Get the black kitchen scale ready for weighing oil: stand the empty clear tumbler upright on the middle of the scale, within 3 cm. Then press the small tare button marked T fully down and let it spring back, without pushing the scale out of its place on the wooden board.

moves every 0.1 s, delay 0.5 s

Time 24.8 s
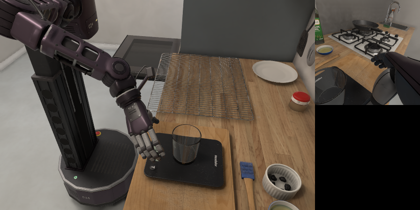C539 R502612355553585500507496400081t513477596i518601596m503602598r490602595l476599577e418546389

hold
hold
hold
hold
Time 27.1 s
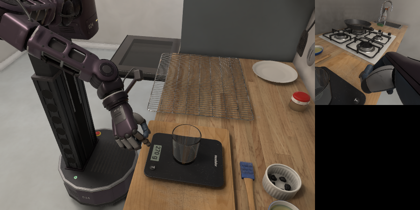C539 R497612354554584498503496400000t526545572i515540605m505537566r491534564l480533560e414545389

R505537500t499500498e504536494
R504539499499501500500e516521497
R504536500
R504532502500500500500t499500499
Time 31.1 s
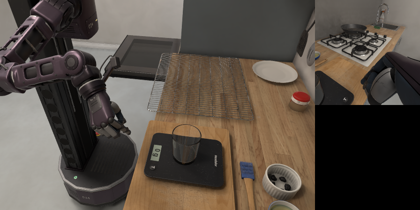C539 R485604354558582498503495400000t518537568i515539604m505537562r492534556l481533550e395588393

Rt496457526i503533498m498547536r498539545l497527540
Rt497463509i504526495m499543520r498551531l494555528
Rt499479499m500527504r499541511l497548511
Rt499491498m500513499r500520499
Rm500507500r500511498l500510496
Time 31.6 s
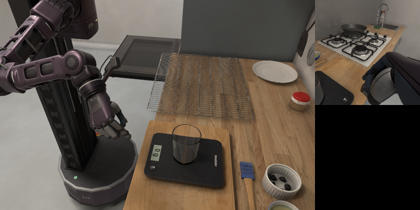C539 R485604354558582498503495400012t516528594i514563609m504542585r491533572l481530560e395588393

Rt500498500i500504499l499506497
hold
hold
hold
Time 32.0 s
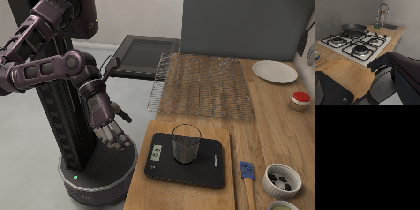C539 R485604354558582498503495400081t513491604i518585605m503586605r489584603l477582589e395588393

hold
hold
hold
hold
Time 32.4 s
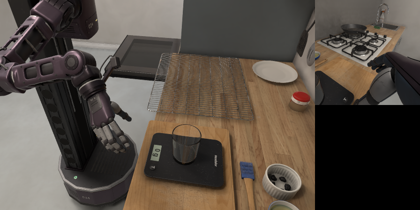C539 R485604354558582498503495400081t513489603i518589604m503590605r489590602l476587586e395588393

hold
hold
hold
hold
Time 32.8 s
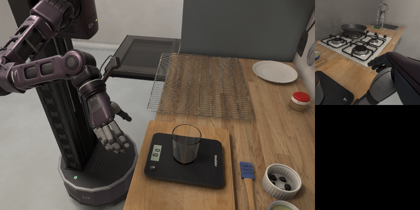C539 R485604354558582498503495400081t513489603i518589604m503590605r489590602l476588586e395588393

hold
hold
hold
hold
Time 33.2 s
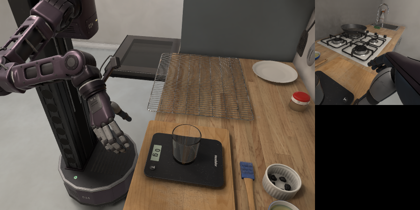C539 R485604354558582498503495400081t513489603i518589604m503590605r489590602l476588586e395588393

done
